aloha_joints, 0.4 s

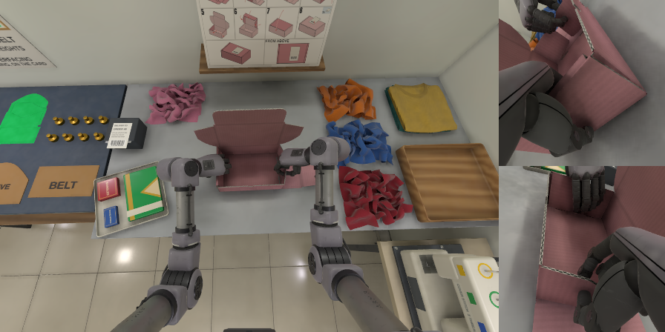R joints 17 -2 94 40 -102 -51, 467 -130 843, -22 13 -97, 38 92 4, 0, tips 13 38 108, 21 49 109, 5 46 61, -12 43 56, -28 39 49. L joints 7 -8 102 31 -86 -82, 485 121 824, 30 -3 -95, -16 98 -8, 12, tips 15 -39 123, 22 -65 124, 5 -67 124, -13 -69 121, -33 -70 109. Torso joints 483. Base. Head 0 69. Camera 217 0 1571, 36 0 -93, 0 -100 0
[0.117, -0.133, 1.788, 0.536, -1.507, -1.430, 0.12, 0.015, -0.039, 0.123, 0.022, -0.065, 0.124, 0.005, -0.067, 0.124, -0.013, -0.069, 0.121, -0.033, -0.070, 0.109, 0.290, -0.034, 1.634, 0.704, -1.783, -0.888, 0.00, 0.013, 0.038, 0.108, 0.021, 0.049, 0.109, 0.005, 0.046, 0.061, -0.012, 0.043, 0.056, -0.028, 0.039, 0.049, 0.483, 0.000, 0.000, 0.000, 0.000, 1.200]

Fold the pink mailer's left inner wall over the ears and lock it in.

[-0.048, -0.167, 1.905, 0.563, -1.247, -1.690, 0.00, 0.018, -0.064, 0.111, 0.022, -0.056, 0.122, 0.005, -0.064, 0.123, -0.013, -0.067, 0.121, -0.033, -0.068, 0.109, 0.290, -0.034, 1.604, 0.709, -1.793, -0.885, 0.00, 0.018, 0.055, 0.098, 0.020, 0.034, 0.097, 0.005, 0.045, 0.063, -0.012, 0.043, 0.056, -0.027, 0.039, 0.051, 0.483, 0.000, 0.000, 0.000, -0.002, 1.200]
